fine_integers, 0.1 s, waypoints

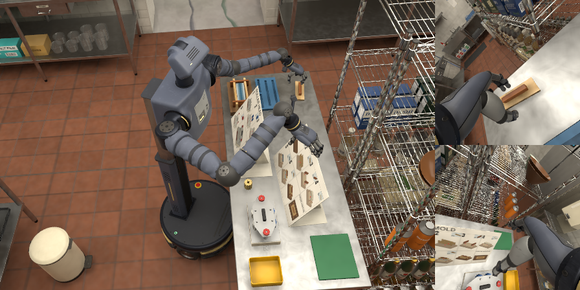R 608 -85 488, 0 0 -100, 100 0 0, 96, tips 15 -12 123, 21 106 124, 4 106 125, -13 107 122, -28 104 102. L 427 694 90, -1 -1 -100, -97 -26 1, 57, tips 15 -11 125, 24 -82 125, 6 -82 125, -10 -40 66, -21 -39 59. Base. Camera 666 -1075 1758, -25 55 -79, 93 35 -5
60754,-8456,48763,22211,22205,6,9600,1496,-1205,12306,2110,10566,12424,396,10633,12532,-1254,10669,12163,-2815,10436,10223,42658,69355,9044,24874,-19021,-31,5659,1507,-1064,12452,2378,-8234,12542,598,-8212,12528,-1000,-4001,6596,-2110,-3948,5949,0,0,0

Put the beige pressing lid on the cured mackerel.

60739,-8444,48764,22216,22213,-2,9600,1492,-1200,12307,2112,10562,12425,393,10631,12533,-1256,10666,12164,-2816,10434,10224,45467,70864,7263,24846,-19264,-4,5717,1519,-1070,12454,2373,-8285,12541,599,-8195,12525,-1007,-3998,6597,-2077,-3952,5960,-13,1,-1
